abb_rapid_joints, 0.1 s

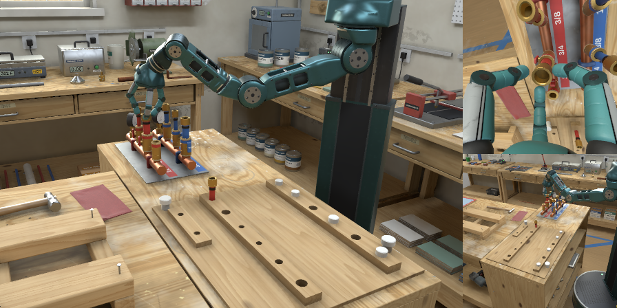R joints 51 65 64 -19 -82 -162, 456 -533 182, 4 -18 -98, -26 95 -18, 36, tips 0 -27 151, 26 15 152, -20 11 151. Torso joints 599. Base. Camera 1510 380 594, -81 -46 -37, -50 86 3
MoveAbsJ [50.6,64.8,64.1,-18.9,-81.6,-161.5], vmax, fine, tool0;
g_MoveTo 36.2;
Set_thumb [0.0,-26.8,150.9];
Set_index [25.8,14.9,152.1];
Set_middle [-19.6,11.3,151.2];
Set_torso [598.7];
Set_base [0.0,0.0,0.0];

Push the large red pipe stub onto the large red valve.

MoveAbsJ [48.4,66.3,64.3,-19.9,-84.7,-160.3], vmax, fine, tool0;
g_MoveTo 52.8;
Set_thumb [0.0,-33.8,151.5];
Set_index [31.4,18.5,151.9];
Set_middle [-29.5,17.5,151.7];
